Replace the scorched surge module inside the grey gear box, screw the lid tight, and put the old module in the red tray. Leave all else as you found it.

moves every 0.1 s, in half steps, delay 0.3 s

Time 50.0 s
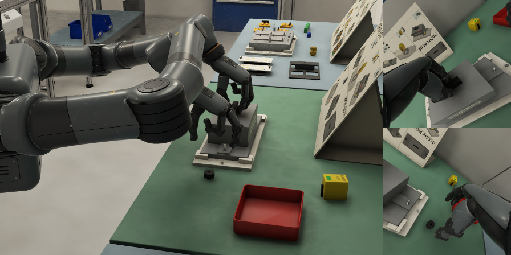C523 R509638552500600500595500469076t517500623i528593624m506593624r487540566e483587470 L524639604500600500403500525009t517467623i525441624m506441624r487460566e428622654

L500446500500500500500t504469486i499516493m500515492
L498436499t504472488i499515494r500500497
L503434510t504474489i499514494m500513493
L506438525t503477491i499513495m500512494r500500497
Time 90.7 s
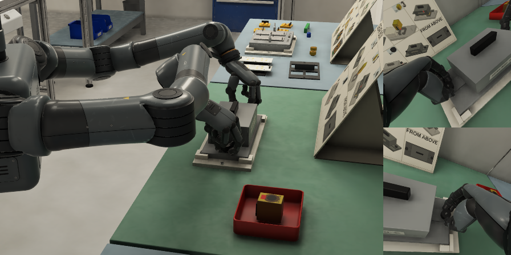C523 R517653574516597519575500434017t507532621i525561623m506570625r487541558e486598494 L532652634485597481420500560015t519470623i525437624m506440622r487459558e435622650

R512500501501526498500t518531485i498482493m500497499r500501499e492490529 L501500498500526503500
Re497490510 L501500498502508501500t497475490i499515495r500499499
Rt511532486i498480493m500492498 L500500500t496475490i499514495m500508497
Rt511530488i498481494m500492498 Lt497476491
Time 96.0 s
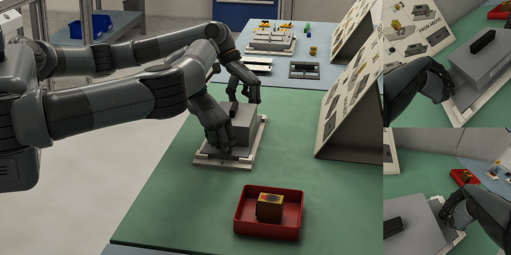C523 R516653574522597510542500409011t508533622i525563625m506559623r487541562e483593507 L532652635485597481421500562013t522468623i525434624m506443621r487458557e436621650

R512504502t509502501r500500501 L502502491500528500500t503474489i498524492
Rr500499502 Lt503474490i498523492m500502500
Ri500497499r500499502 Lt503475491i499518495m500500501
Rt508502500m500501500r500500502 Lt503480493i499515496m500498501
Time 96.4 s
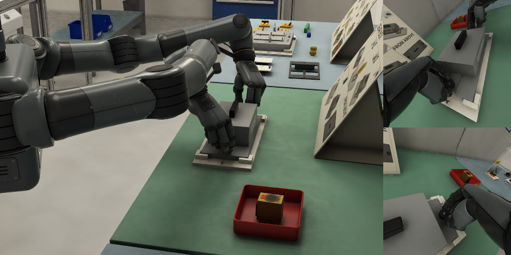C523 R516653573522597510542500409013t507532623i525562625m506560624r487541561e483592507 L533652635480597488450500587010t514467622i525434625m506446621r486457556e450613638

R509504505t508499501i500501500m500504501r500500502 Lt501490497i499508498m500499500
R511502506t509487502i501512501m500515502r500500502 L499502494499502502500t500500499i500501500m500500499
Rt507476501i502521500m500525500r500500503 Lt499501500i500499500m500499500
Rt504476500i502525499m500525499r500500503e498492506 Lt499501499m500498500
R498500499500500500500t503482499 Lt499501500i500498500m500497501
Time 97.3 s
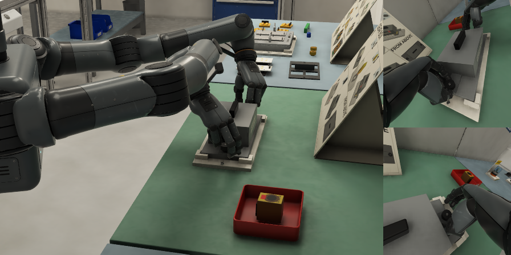C523 R518653574522597510542500409065t514508624i527589625m506589624r487541567e482591507 L533652635479597488450500587015t514470622i525432625m506445621r486457556e450613638

R476422476491460508500e483404456 L492428527509464495500t501518501i502484500m500478501r500501506
R472432465487448513500t500499500e484414439 L488442534511450493500t501512500i501491500m500489500r500500505
R473442461486444514500t499502500e487440429 L490452535512446491500i500497500m500498501
R475452460486446514500 L494458533512444491500i500501500
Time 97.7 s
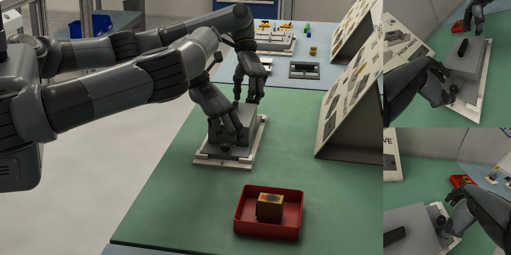C523 R516641572519598510552499414072t518502623i528590624m506590624r487541567e480576502 L533641636481598489443498582055t516487623i527415624m506416624r487460563e445611644

R477458464487450513500 L495460535512444492500i500502500
R481462469490456510500 L494462533512448492500e450488531
R481468475491462508500 L492466532509452492500e456482526
R487478484493476505500 L493472528508458493500
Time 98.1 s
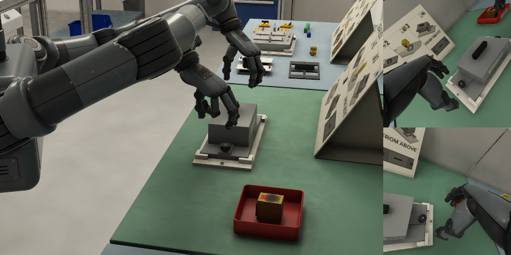C523 R509627563505600504585498447070t517503623i528590624m506590624r487541567e477565487 L531629645493600493411497546070t517496623i528409625m506410625r487460567e431611655

L495476522509466495500
R500500500499498502500 L499486514505478497500
L499496507
L499500502500498500500
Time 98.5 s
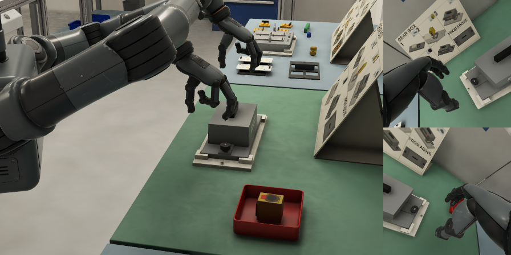C523 R506623559501600501593499464070t517503623i528590624m506590624r487541567e476563479 L530623651499600498402499518069t517496623i527410625m506410625r487460567e423608660

hold
hold
hold
hold
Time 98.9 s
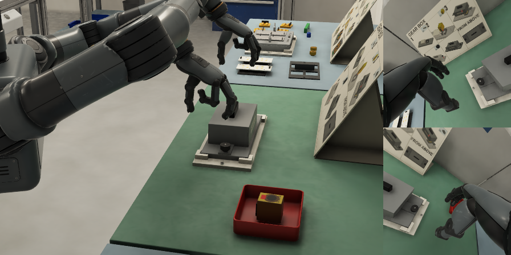C523 R506623559500600500593500464070t517503623i528590624m506590624r487541567e476563479 L530622652500600500401500511069t517496623i527410625m506410625r487460567e422607660

hold
hold
hold
hold
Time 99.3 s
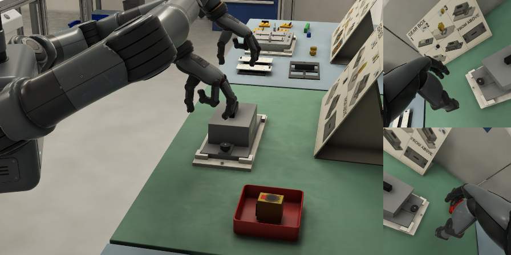C523 R506623559500600500593500464070t517503623i528590624m506590624r487541567e476563479 L530622652500600500401500511069t517496623i527410625m506410625r487460567e423607660

hold
hold
hold
hold
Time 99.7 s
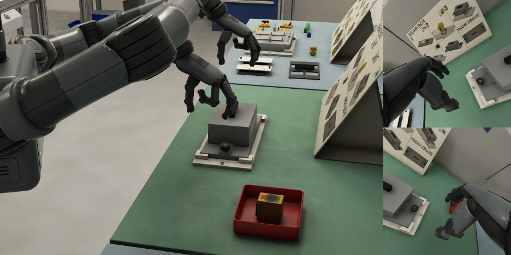C523 R506623559500600500593500464070t517503623i528590624m506590624r487541567e476563479 L530622652500600500401500511069t517496623i527410625m506410625r487460567e423607660

done
